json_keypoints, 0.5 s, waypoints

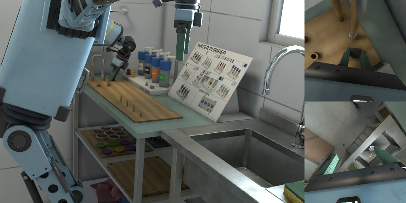R 334 -371 353, -1 0 -100, 42 91 0, 110. L 308 681 26, -34 23 -91, 54 84 0, 29. Base. Camera -36 -1454 543, 25 93 -28, 97 -24 6
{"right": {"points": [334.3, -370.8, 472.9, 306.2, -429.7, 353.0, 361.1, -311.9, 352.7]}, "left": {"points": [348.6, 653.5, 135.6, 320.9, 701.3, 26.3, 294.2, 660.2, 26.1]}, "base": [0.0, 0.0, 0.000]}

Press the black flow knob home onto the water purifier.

{"right": {"points": [334.3, -370.8, 472.8, 306.2, -429.7, 353.0, 361.1, -311.9, 352.6]}, "left": {"points": [350.2, 650.1, 154.1, 315.0, 686.6, 44.9, 303.8, 670.0, 44.8]}, "base": [0.0, -0.1, 0.000]}
